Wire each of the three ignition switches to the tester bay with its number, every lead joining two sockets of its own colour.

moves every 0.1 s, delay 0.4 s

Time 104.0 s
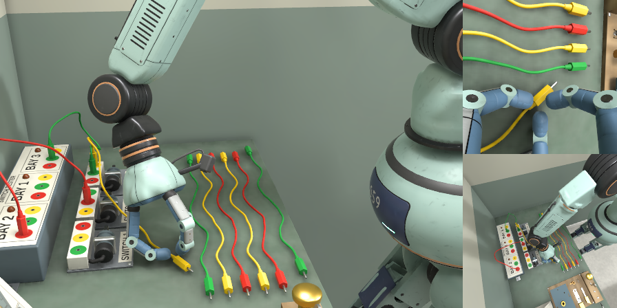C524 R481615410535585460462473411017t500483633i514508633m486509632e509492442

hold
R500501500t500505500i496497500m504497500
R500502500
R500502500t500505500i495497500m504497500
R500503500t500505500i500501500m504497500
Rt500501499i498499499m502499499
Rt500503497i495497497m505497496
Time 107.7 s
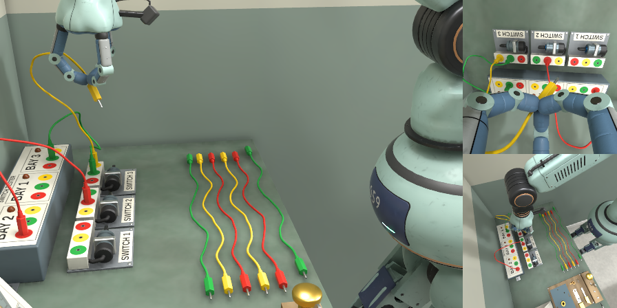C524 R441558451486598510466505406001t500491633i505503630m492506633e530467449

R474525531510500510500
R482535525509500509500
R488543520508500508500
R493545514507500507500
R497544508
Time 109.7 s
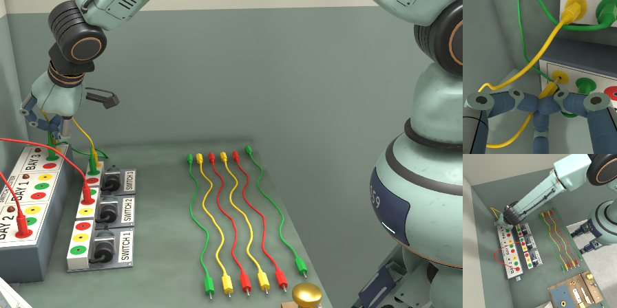C524 R413592480458582539460522411001t500491633i505503630m492506633e510490453

R505501497492500493500
R505502496492500494500
R503503496494500495500t500507495i495497496m509493493
Ri494496496m510493492
Rt500508494i493496494m511492491
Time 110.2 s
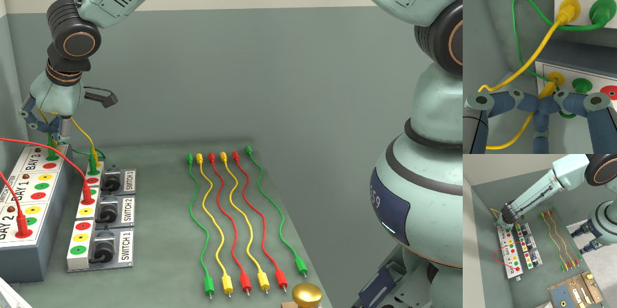C524 R414593479464587533461518410001t500491633i505503630m492506633e510491455

hold
hold
Ri493496495
hold
hold
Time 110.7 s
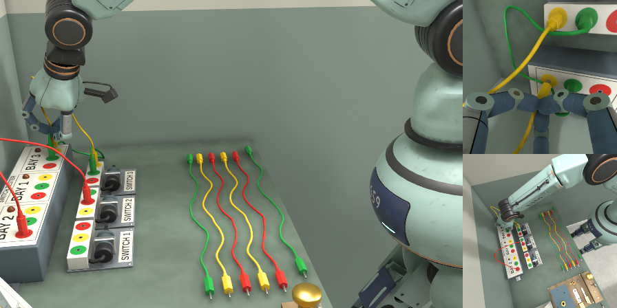C524 R415593478468590528462515409001t500491633i505503630m492507633e509491456

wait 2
R501504500
R501506500
R501507500
R500506500
hold
R501505500
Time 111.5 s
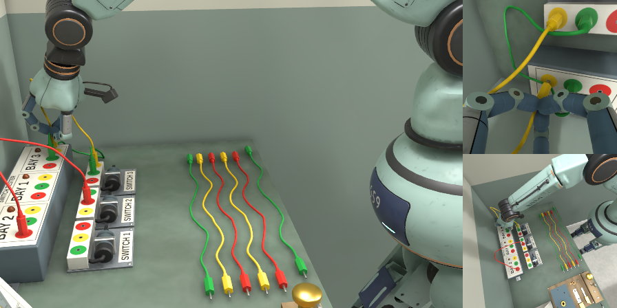C524 R415593478467590528462515409001t500491633i505503630m492507633e509491456

hold
hold
hold
R500504500
R500502500t500504496i497498497m506494494
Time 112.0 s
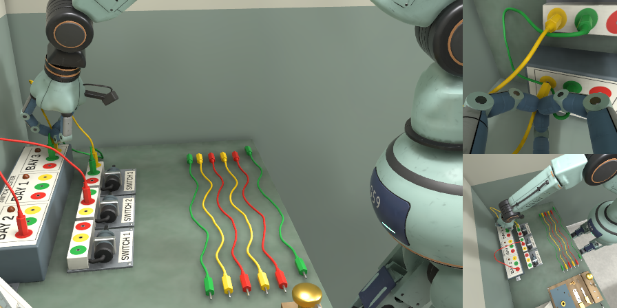C524 R415594477467590528462515409001t500491633i505503630m492507633e509492456

R501501500498499499500t500495499i506503500m497500497
R501499501496498500500t500489500i513508502m490504499
R501499501491495501500t500488501i513508503m489505500
R501499501487492501500
R500500502485491501500t500497500m496502501
R500500502484490501500
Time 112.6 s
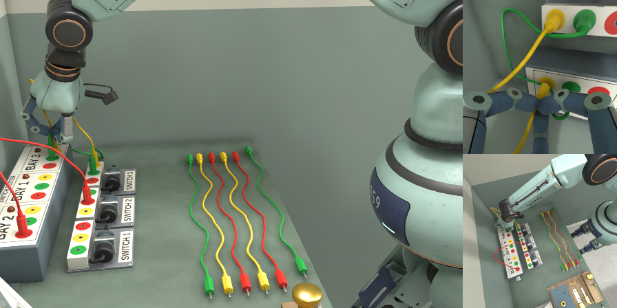C524 R415594477467591525463512408009t500486632i510506630m489507631e509491457

R500500502484490502500
R500501501485491502500
R499506501489493502500
R499511501494496501500
R500513500
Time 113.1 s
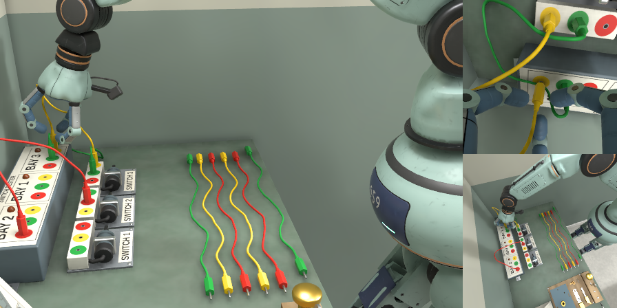C524 R415594477464593494479486403027t500478633i519511633m481511632e511491466

R501514499
R500511500499500500500
R499507500499499501500
R498504500499496503500
R496501499498493504500
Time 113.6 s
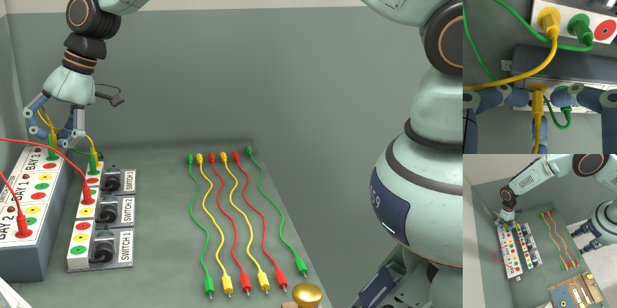C524 R415600477464591482486475404028t500478633i519511633m481511632e509495470

R494499499497492505500
R494498499497492505500
R496494499498495504500
R499491499500499501500t500505500i496498500m504498500
R501491499505503499500t500502499i497498498m503498498
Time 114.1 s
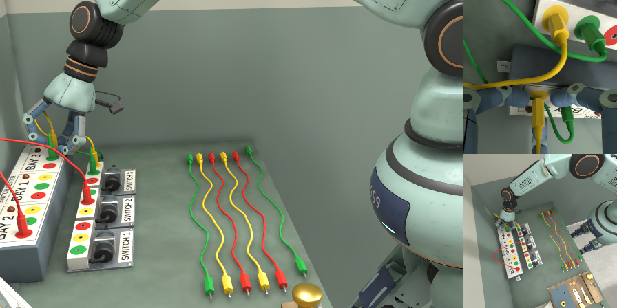C524 R413601477461589475496472404027t500478632i519511633m481511632e508498472

R501494499510507497500t500504500i497498500m503498500
R502495499513509496500t500501499i497498498m502499498
R502496500514510496500t500502501i499499501m501499501
R502496499514510496500t500501499i497499499m503499499
R502497499515510496500t500504498i494497497m506497497
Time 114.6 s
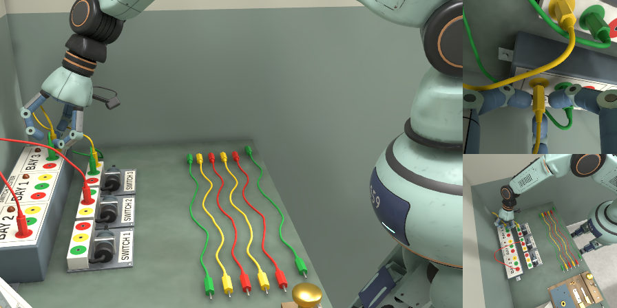C524 R413597476460590481496477403021t500481632i516509632m484509632e509495470

R502497499515511496500t500500501i500500501m500500501
R502497500515511496500t500499501
R502497500513510496500
R501498500511508497500
R500499500507505498500i501501500
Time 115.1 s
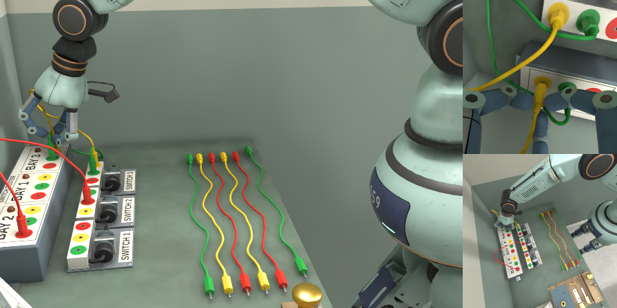C524 R414595477467593516474507404014t500484632i512507631m487507631e509492460

hold
hold
hold
R501500500
Rt500505500i496497500m504498500
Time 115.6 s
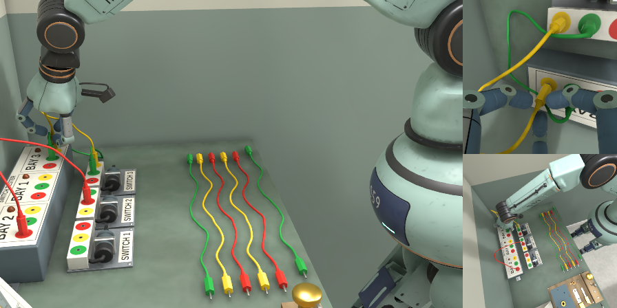C524 R415594478472591531466521408018t500483632i514509633m486508633e508494455

hold
R500501500t500505500i496497500m504497500
Rt500504500i495497500m504497500
Rt500504500i495498500m504497500
Rt500499500i499500499m501500499
Rt500504498i494497496m506497496
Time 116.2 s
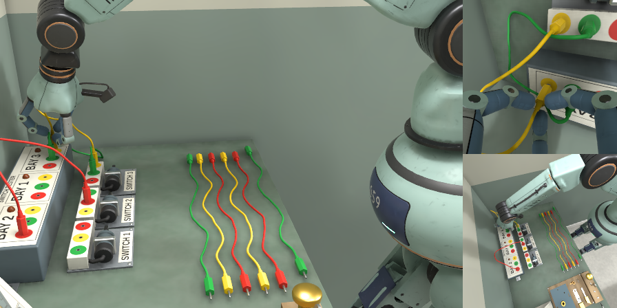C524 R415594478472591531466521408009t500488632i511506633m489506633e508494455

Rt500508495i489494492m511494492
Rt500511493i486492489m515492489
hold
hold
hold
